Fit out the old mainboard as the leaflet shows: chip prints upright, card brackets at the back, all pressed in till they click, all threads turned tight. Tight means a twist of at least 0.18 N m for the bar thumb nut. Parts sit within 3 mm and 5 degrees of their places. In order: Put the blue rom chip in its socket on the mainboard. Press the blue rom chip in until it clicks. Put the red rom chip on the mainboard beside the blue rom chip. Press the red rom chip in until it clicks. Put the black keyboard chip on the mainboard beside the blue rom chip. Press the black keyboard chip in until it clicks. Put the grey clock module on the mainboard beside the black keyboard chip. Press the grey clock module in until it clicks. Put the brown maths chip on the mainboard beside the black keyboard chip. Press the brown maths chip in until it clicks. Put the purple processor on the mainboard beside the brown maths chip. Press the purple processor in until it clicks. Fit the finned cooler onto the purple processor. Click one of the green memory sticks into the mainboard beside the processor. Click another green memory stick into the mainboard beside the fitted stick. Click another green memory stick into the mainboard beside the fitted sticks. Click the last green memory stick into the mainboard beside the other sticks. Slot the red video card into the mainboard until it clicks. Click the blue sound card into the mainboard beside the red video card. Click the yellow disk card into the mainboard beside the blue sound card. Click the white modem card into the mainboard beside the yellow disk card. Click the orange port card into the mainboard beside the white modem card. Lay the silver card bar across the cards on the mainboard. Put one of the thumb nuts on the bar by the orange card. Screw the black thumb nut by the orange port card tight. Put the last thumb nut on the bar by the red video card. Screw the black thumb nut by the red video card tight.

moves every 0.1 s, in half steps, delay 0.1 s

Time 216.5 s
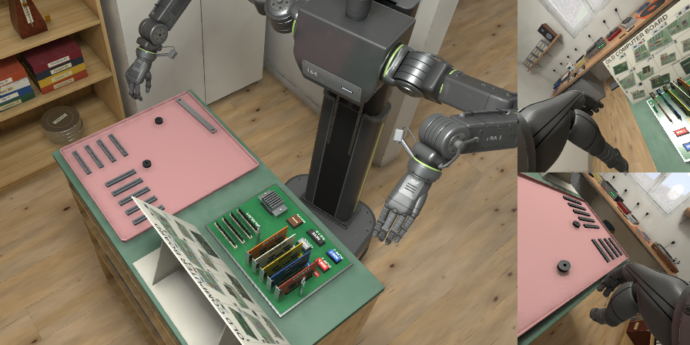C551 R418787561500600500446500416028t513519605i520560606m505559605r492534556l482533550e475705626 L576716398500600500561500579081t513510603i518411604m503410605r489410602l476412586e656692447

hold
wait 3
R503498500
R504498499
hold
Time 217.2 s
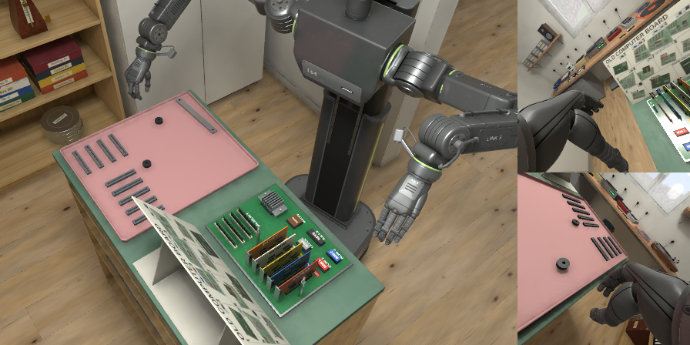C551 R418787561500600500446500416028t513519605i520560606m505559605r492534556l482533550e475705627 L576716398500600500561500579081t513510603i518411604m503410605r489410602l476412586e656692447

hold
hold
B500501499
B501507496
B504518489
